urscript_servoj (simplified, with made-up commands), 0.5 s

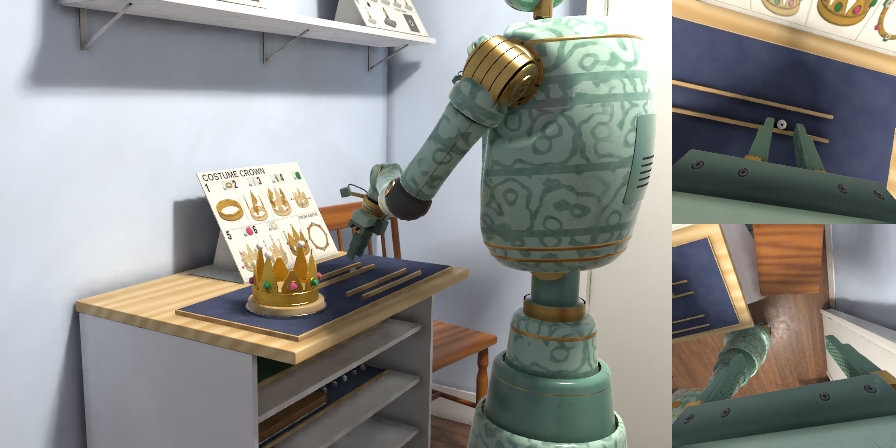R joints 49 86 -24 115 149 -140 82, 351 -448 370, 0 0 -100, 0 -100 0, 110. L joints 41 -3 -57 74 38 -99 -94, 510 -31 67, 42 0 -91, -1 -100 0, 28. Torso joints 372. Base. Camera -399 1486 438, 53 -83 -17, -84 -54 0
right: servoj([0.8523, 1.4929, -0.4257, 2.0103, 2.5989, -2.4359, 1.4331])
right: rq_move(0)
left: servoj([0.7205, -0.0555, -0.9990, 1.2836, 0.6651, -1.7287, -1.6428])
left: rq_move(189)
set_torso([0.372])
set_base([0.000, 0.000, 0.0000])

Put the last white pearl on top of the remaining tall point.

left: servoj([0.7221, -0.0491, -1.0160, 1.2473, 0.6445, -1.6600, -1.6601])
set_base([0.000, 0.000, 0.0001])
